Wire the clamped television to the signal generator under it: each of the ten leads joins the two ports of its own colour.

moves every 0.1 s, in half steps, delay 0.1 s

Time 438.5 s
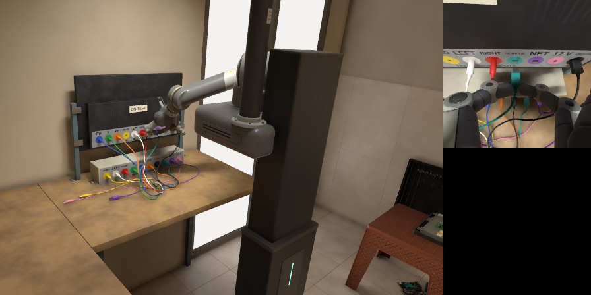C518 R434616633459574553578498563009t500481659i530626656m500513662r470626655e552525602

R488504514497494501500e500504500
R487504516
R490502512
R492500509
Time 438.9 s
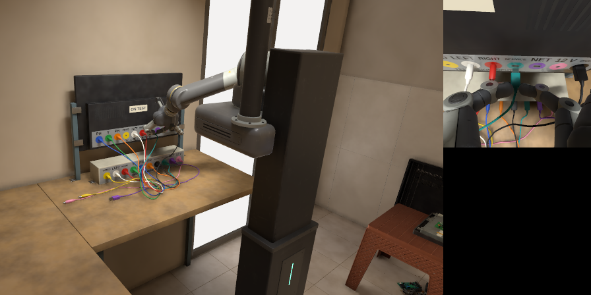C518 R431616636457575551576499565009t500481659i530626656m500513662r470626655e552525602

R493498507
R494498506
R494498506
R494500506
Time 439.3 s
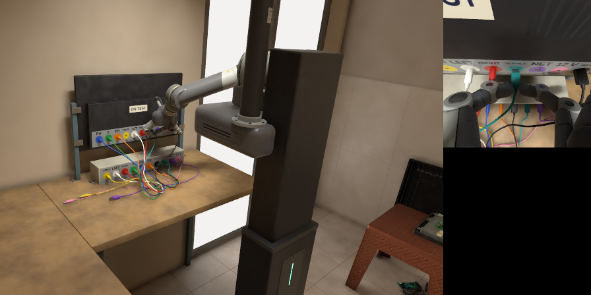C518 R430616637457575551576499565009t500481659i530626656m500513662r470626655e550525603

hold
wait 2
Re488480504
Re478454505
Re469448504
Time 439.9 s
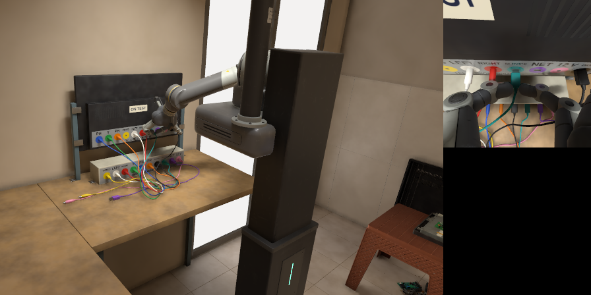C518 R430616637457575551576499565009t500481659i530626656m500513662r470626655e549523603

Re470450502
Re471450500
Re469450499
Re463452498
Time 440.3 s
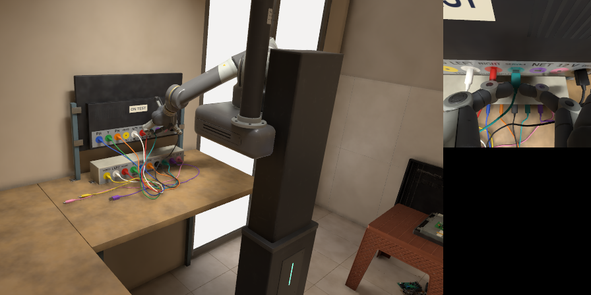C518 R430616637457575551576499565009t500481659i530626656m500513662r470626655e543512603

Re464452496
Re463458495
R498498503
R501500503503498499500
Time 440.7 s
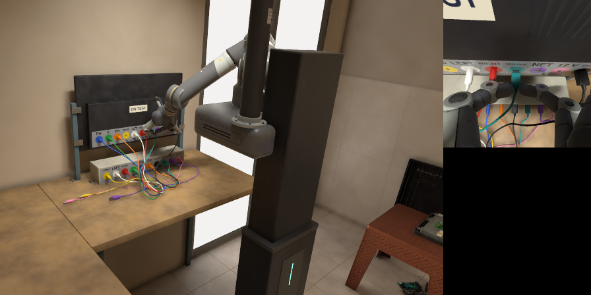C518 R430616637457574551576499565009t500481659i530626656m500513662r470626655e536502602

R502502501512498508500
R503502499520498518500
R503502499525498524500
R502500501527498525500
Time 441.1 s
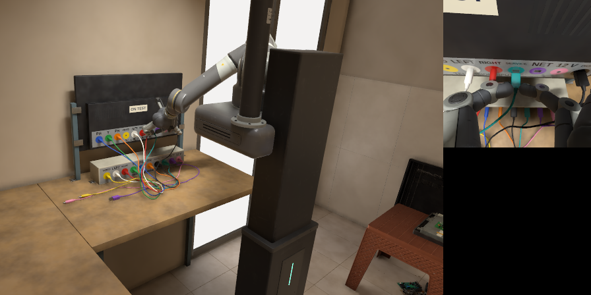C518 R430617637452567556576498565009t500481659i530626656m500513662r470627655e541509603

R500500500527498525500
R500502500527498525500
R500504500525498524500
R500502500526498522500
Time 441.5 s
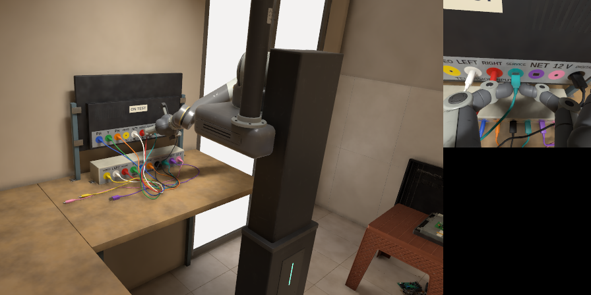C518 R430616637442545567575499566009t500481659i530626656m500513662r470627655e552531602

R499502502527498525500
R501504503527496525500
R501504503527496525500
R499504502525498524500
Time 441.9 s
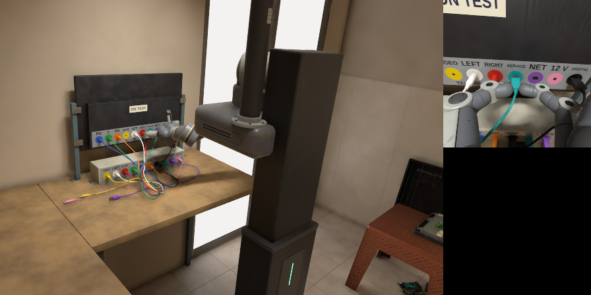C518 R430616637435520573575499567009t500481659i530626656m500513662r470627655e558549597

R499504502516498515500
hold
hold
R493500507
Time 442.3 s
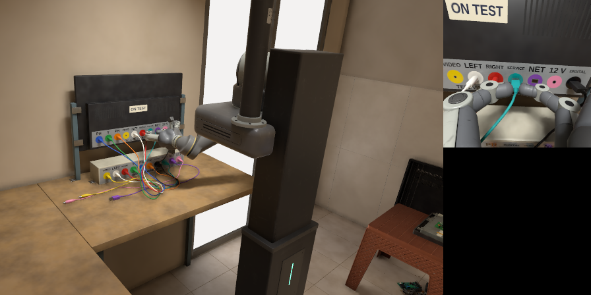C518 R431616637433504574574499567009t500481659i530626656m500513662r470627655e559559593

R491500511501500498500
R487500516
R482500520
R480500523499498502500
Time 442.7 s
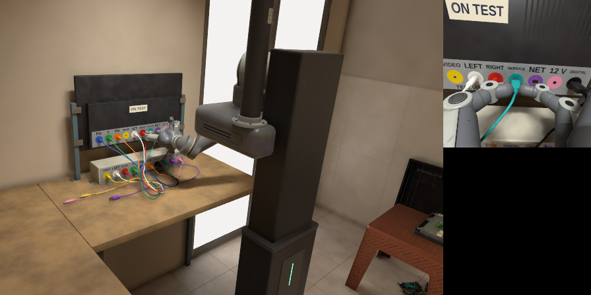C518 R430616637433504574574499567009t500481659i530626656m500513662r470627655e558559593

R483500522
R488502518
R492502512500502500500
hold
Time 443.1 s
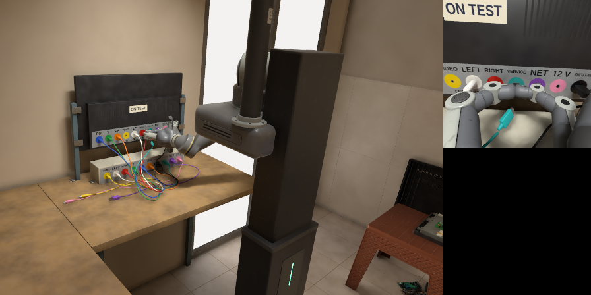C518 R428616639432504573573500568000t500487654i530626656m500504656r470628654e557558594

R493504510
hold
hold
hold
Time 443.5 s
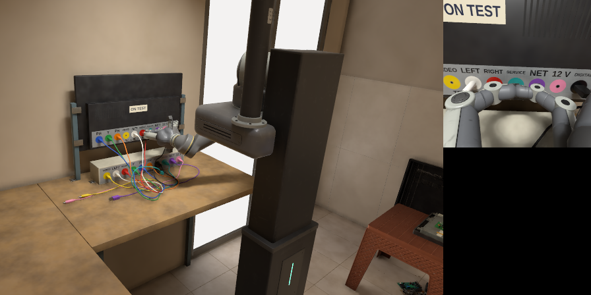C518 R428616639432503574574501568000t500488654i530626656m500504656r470628654e557559594

hold
R497504505t500495504i500499501m500507503r500497503
R503504499t500485505m500518504r500496503
R512504486499500497500t500483505r500496504
R520500473499500494500t500483503r500497503
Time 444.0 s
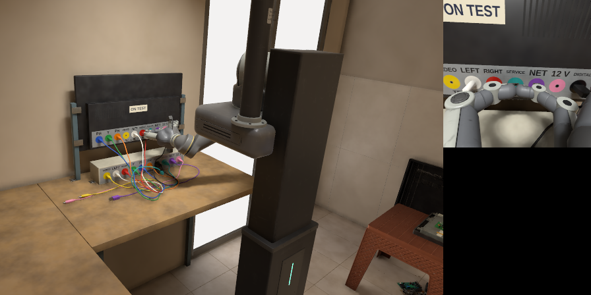C518 R429616639433503574574501567002t500485656i530625656m500510658r470626656e557559593

R530496458490502489500t500487502
R534492451482506484500t500493501r500499501
R534488455477510480500t500503499r500501499
R529490459475512479500t500506499
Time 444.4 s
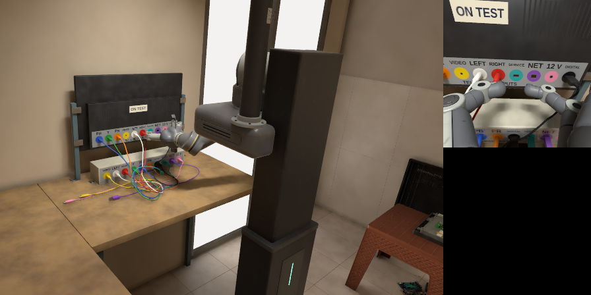C518 R435615631435514575575500566030t500468659i530625657m500522660r470623658e564555593

R521494464474514478500
R516496468473516480500t500504500
R512496470473516480500t500502500r500502498
R512498470472516481500
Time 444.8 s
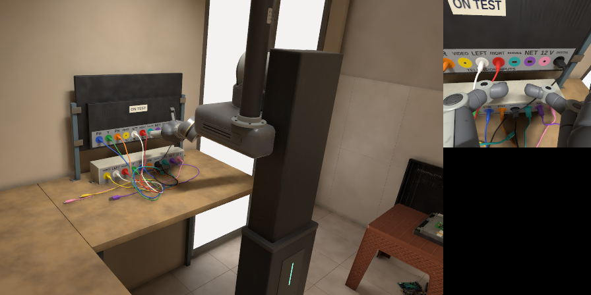C518 R440613623447537576582501557025t500474658i530625657m500522660r470623658e567552593

R511502472472518484500
R510506473472522484500
R506512476474524485500e457534503
R503516478475524486500e449522509
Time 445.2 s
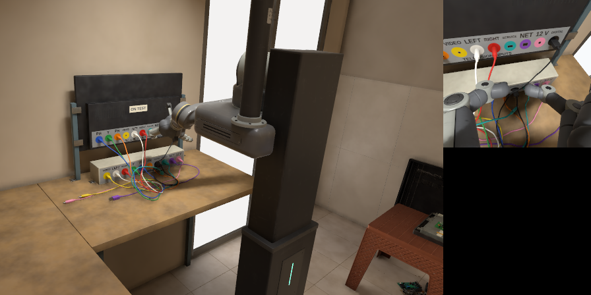C518 R444614617465560572590501543024t500475658i530625657m500522660r470623659e561557593

R503520481476526489500e444504516
R503520481477526492500e446492520
R502510487484516495500e465490513
hold
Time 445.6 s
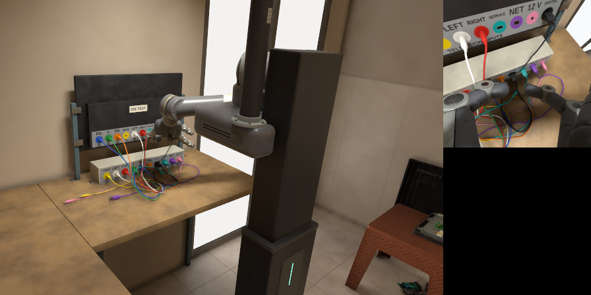C518 R445618613481573566596501527024t500475658i530625657m500522660r470623659e552557596

hold
hold
R501512498492510497500t500502500m500498500r500502498e479486510
R501520498483520496500t500503499i500498502m500495498r500501499e462472518
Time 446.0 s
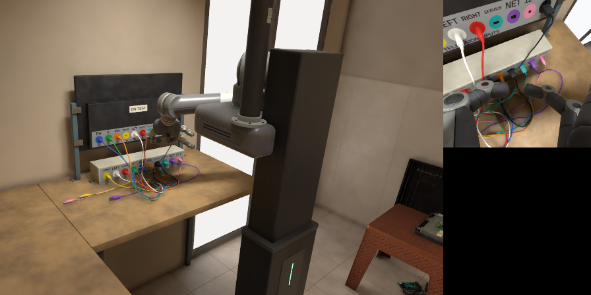C518 R445619612484575564597500524024t500475658i530625657m500522660r470623659e549556597

R500520500479524496500t500502500i500499500m500498500r500502498
R501520498479524496500t500504498i500497503m500494497r500501499
R502522497479524499500t500501500i500501499m500501501r500504496
R503522499479524499500r500504496e478488507
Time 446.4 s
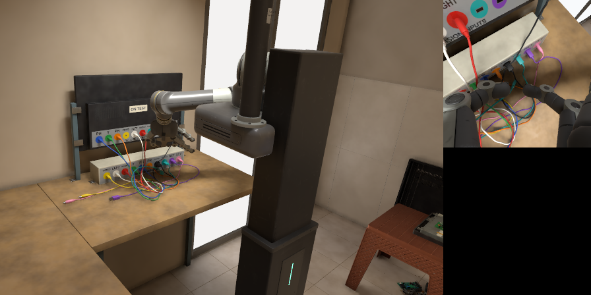C518 R446623612496583555600500508019t500477658i530623658m500519659r470622660e543554599

R501526498478524500500e478472512
R500530500480524501500i500502498
R499540502480524501500
R496548502482524502500e484508499
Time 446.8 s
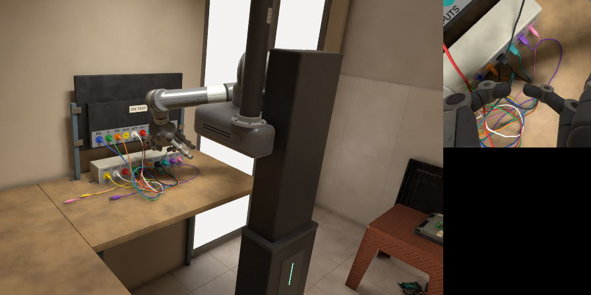C518 R446629611505591542599500489019t500478658i530622659m500520660r470622660e539551600

R493552503486518503500e484500502
R493552503489512502500e488506500
R494542501493506503500e488504500
R496530499496502502500e488488504
